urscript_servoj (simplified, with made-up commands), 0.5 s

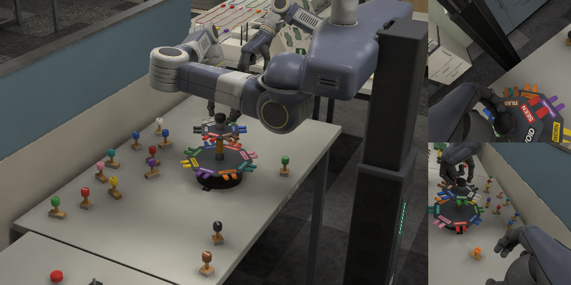R joints 83 72 -68 85 107 -95 -42, 405 -369 225, -20 17 -97, 65 76 0, 42, tips 15 18 124, 23 76 126, 6 75 126, -10 40 66, -21 39 60. L joints -4 95 -94 70 119 -95 -106, 382 -69 207, 22 0 -97, 97 -1 22, 37, tips 18 -20 124, 24 -72 125, 6 -72 125, -10 -41 61, -22 -40 55. Torso joints 598. Base. Camera -366 1414 1005, 41 -78 -47, -89 -46 1
right: servoj([1.4416, 1.2534, -1.1844, 1.4790, 1.8619, -1.6512, -0.7252])
right: rq_move(143)
right: set_thumb([0.015, 0.018, 0.124])
right: set_index([0.023, 0.076, 0.126])
right: set_middle([0.006, 0.075, 0.126])
right: set_ring([-0.010, 0.040, 0.066])
right: set_little([-0.021, 0.039, 0.060])
left: servoj([-0.0665, 1.6640, -1.6387, 1.2297, 2.0824, -1.6582, -1.8446])
left: rq_move(158)
left: set_thumb([0.018, -0.020, 0.124])
left: set_index([0.024, -0.072, 0.125])
left: set_middle([0.006, -0.072, 0.125])
left: set_ring([-0.010, -0.041, 0.061])
left: set_little([-0.022, -0.040, 0.055])
set_torso([0.598])
set_base([0.000, 0.000, 0.0000])

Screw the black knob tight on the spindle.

right: servoj([1.4418, 1.2525, -1.1854, 1.4786, 1.8608, -1.6507, -0.7262])
right: rq_move(141)
right: set_thumb([0.015, 0.017, 0.124])
right: set_middle([0.006, 0.076, 0.126])
left: servoj([-0.0595, 1.6635, -1.6415, 1.2337, 2.0872, -1.6433, -1.8164])
left: rq_move(172)
left: set_thumb([0.015, -0.025, 0.124])
left: set_index([0.024, -0.069, 0.125])
left: set_middle([0.006, -0.068, 0.125])
left: set_ring([-0.010, -0.040, 0.066])
left: set_little([-0.021, -0.039, 0.060])
set_base([0.000, 0.000, -0.0002])
